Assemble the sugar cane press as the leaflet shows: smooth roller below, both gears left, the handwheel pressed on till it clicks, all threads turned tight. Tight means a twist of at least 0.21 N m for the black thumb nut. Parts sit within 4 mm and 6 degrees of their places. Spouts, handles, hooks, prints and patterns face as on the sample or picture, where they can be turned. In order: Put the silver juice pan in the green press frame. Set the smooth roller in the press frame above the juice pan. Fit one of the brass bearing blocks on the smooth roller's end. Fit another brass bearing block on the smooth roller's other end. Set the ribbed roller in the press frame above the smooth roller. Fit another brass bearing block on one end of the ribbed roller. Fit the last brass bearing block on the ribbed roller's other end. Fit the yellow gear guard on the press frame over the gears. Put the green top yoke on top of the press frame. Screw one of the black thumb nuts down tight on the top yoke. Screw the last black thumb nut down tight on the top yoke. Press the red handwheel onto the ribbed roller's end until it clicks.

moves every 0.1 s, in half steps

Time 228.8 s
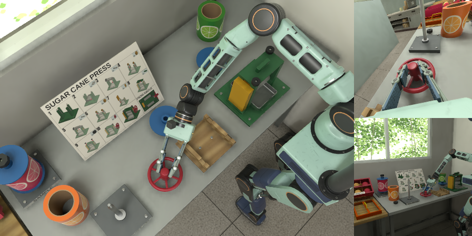C567 R492785323467547418407500537033e567688407

hold
R500494500
R500466500501496504500
R500432500503494509500
R500404500504490510500
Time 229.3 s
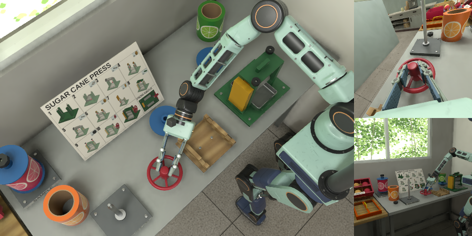C567 R492781323468547418407498535033e569682406

R501394499504486513500
R500390500505484517500
R500390500504484518500
R500388500504484516500
R500390500504484516500
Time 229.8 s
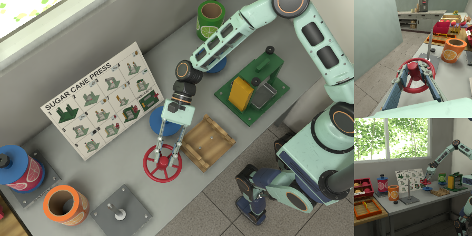C567 R492748323473548416404482521033e576659400

R499388501505484517500
R501390501503484517500e531450481
R503390503503484517500e533454482
R504392510504484518500e534458481
R514396523505482520500
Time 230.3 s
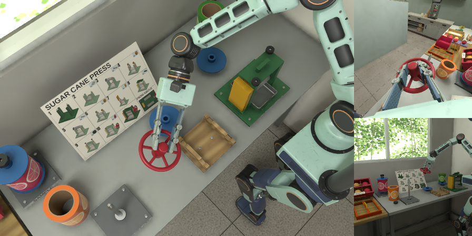C567 R493718324478548415406466505033e586644393

R523404539507480521500
R534418559507478524500
R544438571505478523500
R551460584504480521500
R557478593505480520500
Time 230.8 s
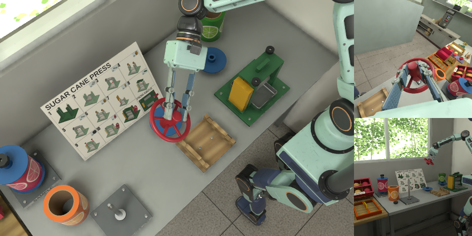C567 R503698340484551415416447484033e598637392

R557494593504482518500
R556504596505482517500
R558510594505484517500e535516533
R559510593505484517500e536518535
R564510592504484516500
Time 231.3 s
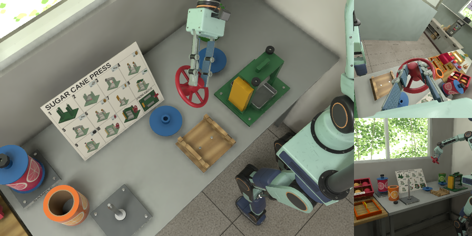C567 R519698366489553416430436469033e609639400

R566510589505484517500
R574510585505484517500
R579510579505482517500
R584510572505482517500
R588510565505484517500
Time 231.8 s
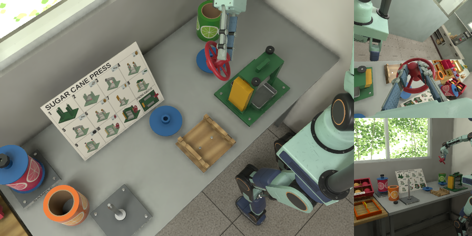C567 R540700388493556418447428455033e620641404

R592510558507484518500e556504507
R597510551507482518500e559502504
R601510544505482517500e559498495
R604508536505482517500e561496488
R607508530505484517500
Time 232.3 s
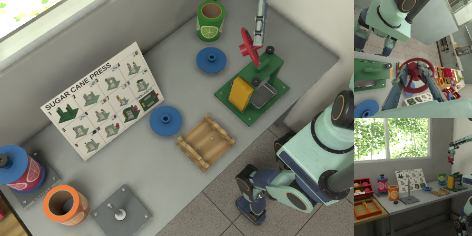C567 R564702401495560420465424445033e637640403

R609508526505484517500
R610508524504482516500
R609508523504484516500
R610508522505484517500
R610510522507484516500e563506478
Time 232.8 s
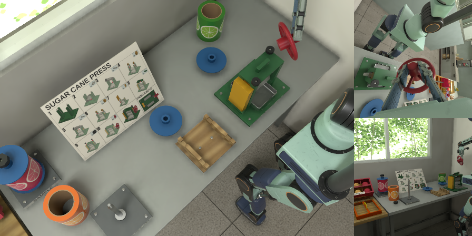C567 R597704408497564423488424437033e653638396

R607514524507482516500
R601522530505480520500
R591540537507478521500
R577558542508478523500
R552576547508478523500
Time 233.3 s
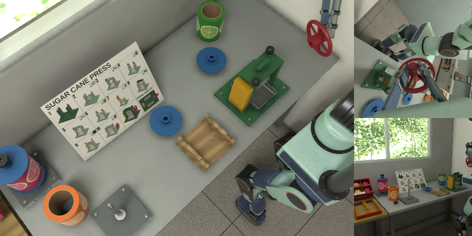C567 R624713417498569428514429432033e669645394

R525590551508478523500
R495598549508478523500e518574553
R477600548508480520500e508576554
R465600545507482518500
R458598543507486518500
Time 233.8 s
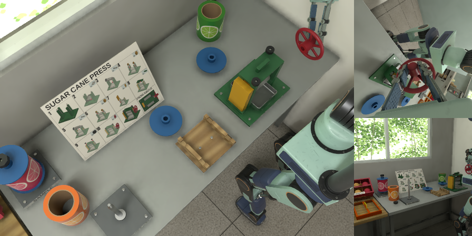C567 R623739430498573432540438433033e672665408

R457596542508486517500
R458594540508486517500
R461588538507486516500e480570539
R466580533505488514500
R477548519
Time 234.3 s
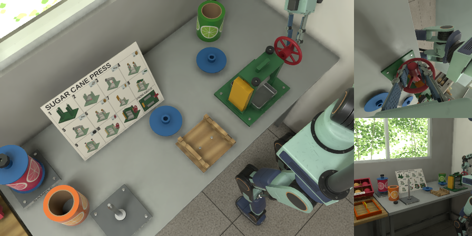C567 R613763441496576435558449436033e666683419

R493514504503498503500
hold
hold
R497498500
R494498497497498500500
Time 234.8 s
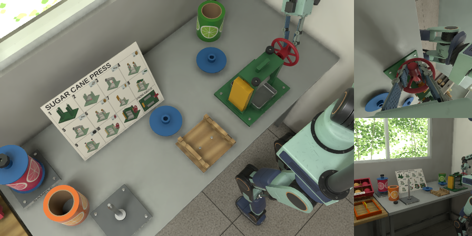C567 R612765441495577436559450436033e666684420

R494498494497496497500
R493500493
R492500491499498499500
R492498491
R493498493
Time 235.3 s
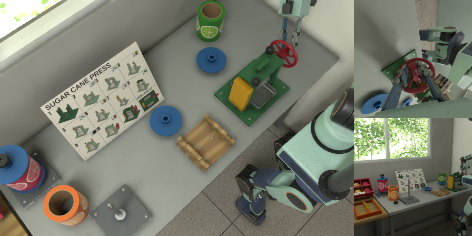C567 R610765439498576435559448438033e664684421

R493498493
R492500491
R490498493
R492498494
R490498493
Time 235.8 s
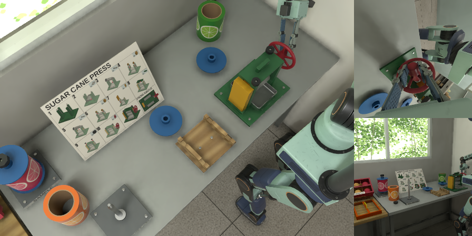C567 R608765438499576435559448438033e664683421

R492498491
R492498491
R490498493
R490498493
R489500491
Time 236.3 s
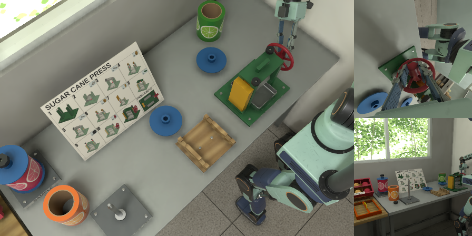C567 R606765436498576435559448438033e663682420

R487500487
R486500486
R482498484
R497498500
hold
